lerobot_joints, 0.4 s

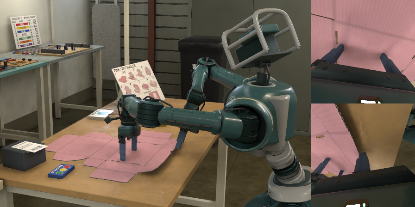R joints 107 28 -104 130 -100 62 15, 339 -6 33, 23 29 -93, -97 1 -24, 0. L joints 98 23 -102 82 99 -82 59, 517 92 15, 1 0 -100, 2 -100 0, 110. Torso joints 246. Base. Camera -152 1648 660, 33 -91 -25, -94 -34 1
{"right_j1.pos": 106.8, "right_j2.pos": 27.6, "right_j3.pos": -104.3, "right_j4.pos": 130.2, "right_j5.pos": -100.4, "right_j6.pos": 62.3, "right_j7.pos": 14.8, "right_grip.pos": 0, "left_j1.pos": 98.3, "left_j2.pos": 23.0, "left_j3.pos": -102.3, "left_j4.pos": 81.9, "left_j5.pos": 98.6, "left_j6.pos": -82.0, "left_j7.pos": 58.6, "left_grip.pos": 100, "t1.pos": 245.6, "forward.pos": 0.0, "left.pos": 0.0, "turn_left.pos": 0.0}

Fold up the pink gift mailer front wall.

{"right_j1.pos": 110.6, "right_j2.pos": 29.2, "right_j3.pos": -105.9, "right_j4.pos": 134.7, "right_j5.pos": -116.0, "right_j6.pos": 62.3, "right_j7.pos": 19.1, "right_grip.pos": 0, "left_j1.pos": 97.0, "left_j2.pos": 22.9, "left_j3.pos": -102.9, "left_j4.pos": 81.6, "left_j5.pos": 98.3, "left_j6.pos": -81.0, "left_j7.pos": 58.1, "left_grip.pos": 100, "t1.pos": 245.1, "forward.pos": -0.1, "left.pos": 0.2, "turn_left.pos": 0.0}
